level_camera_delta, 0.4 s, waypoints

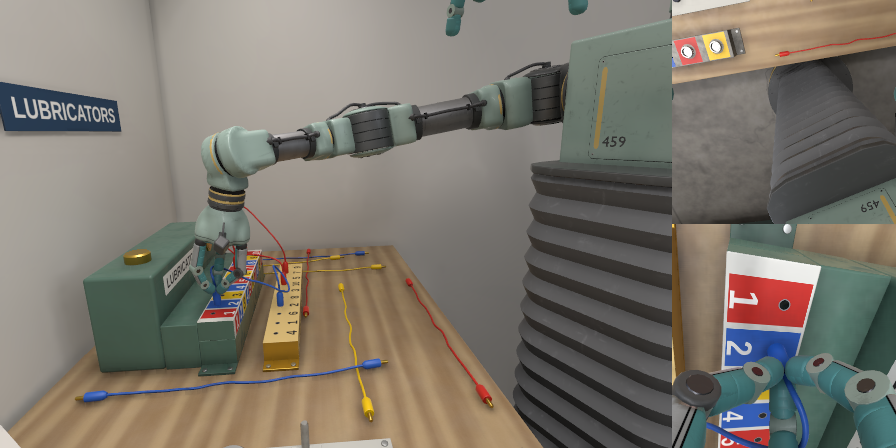R -223 261 649, -23 97 7, -93 -24 27, 3, tips 0 -9 147, 9 5 147, -9 4 146. L 195 -134 489, 0 100 0, -41 0 91, 142, tips 0 82 147, 71 -41 147, -71 -41 147. Base. Camera 384, -1 23 97, 100 3 0

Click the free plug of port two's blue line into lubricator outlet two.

R499500501500500500515t500490500i508505500m492505500 L500500500500500500500 B500500500
